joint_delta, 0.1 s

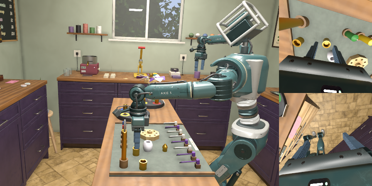R joints -22 128 35 112 -55 83 -141, 383 -291 1139, 0 0 -100, 0 -100 0, 110. L joints 88 106 -96 83 91 -83 16, 249 669 942, -1 1 -100, 63 -77 -1, 48. Torso joints 416. Base. Camera -249 1377 1368, 56 -80 -24, -81 -58 4

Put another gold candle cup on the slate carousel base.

L499498496501501506502500 B500500500
